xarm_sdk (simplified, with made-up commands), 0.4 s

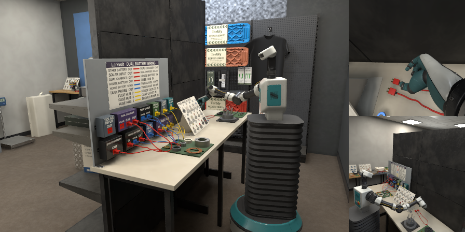R 610 -536 984, 23 60 -77, 88 -46 -9, 23, tips 15 20 124, 15 74 126, 6 43 74, -10 40 66, -21 39 59. Base. Camera 304 2011 1453, 21 -95 -21, -98 -21 -2
arm.set_servo_cartesian([609.6, -536.4, 983.6, -173.1, -39.4, 58.3])
arm.set_gripper_position(206)
arm.move_thumb(14.9, 20.3, 124.0)
arm.move_index(15.3, 73.9, 125.7)
arm.move_middle(6.3, 43.3, 74.3)
arm.move_ring(-10.0, 40.1, 66.2)
arm.move_little(-21.2, 39.0, 59.3)
base.move(0.0, 0.0, 0.0)

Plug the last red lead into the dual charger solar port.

arm.set_servo_cartesian([615.8, -532.7, 934.1, -178.0, -43.1, 61.3])
arm.set_gripper_position(209)
arm.move_thumb(15.1, 20.3, 124.0)
arm.move_index(15.0, 73.8, 125.8)
arm.move_middle(6.3, 43.4, 74.5)
arm.move_ring(-10.0, 39.8, 65.9)
arm.move_little(-20.9, 39.0, 59.3)
